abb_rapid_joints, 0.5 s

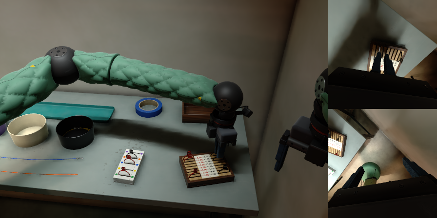R joints 141 65 -125 103 -68 98 -146, 689 -482 257, 0 0 -100, 0 -100 0, 110. L joints 102 4 -99 74 -77 85 -150, 832 -210 60, 0 0 -100, -62 -78 0, 10. Torso joints 502. Camera 206 -521 700, 62 54 -57, 65 -76 0
T_ROB_R: MoveAbsJ [141.1,64.9,-124.6,103.2,-68.3,97.9,-146.4], vmax, fine, tool0;
T_ROB_R: g_MoveTo 110.0;
T_ROB_L: MoveAbsJ [101.8,4.2,-99.1,73.8,-76.9,84.8,-150.4], vmax, fine, tool0;
T_ROB_L: g_MoveTo 10.0;
Set_torso [502.5];

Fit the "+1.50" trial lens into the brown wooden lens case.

T_ROB_L: MoveAbsJ [102.4,4.2,-98.7,73.7,-76.4,85.6,-150.5], vmax, fine, tool0;
